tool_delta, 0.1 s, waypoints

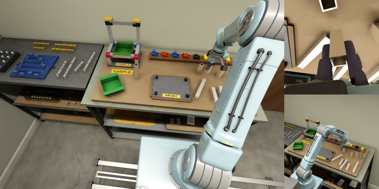R 386 544 542, 0 100 0, 93 0 36, 19. Base. Camera 659, 0 84 55, 100 0 0

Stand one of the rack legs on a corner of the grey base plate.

R509434476500500525492 B500499500
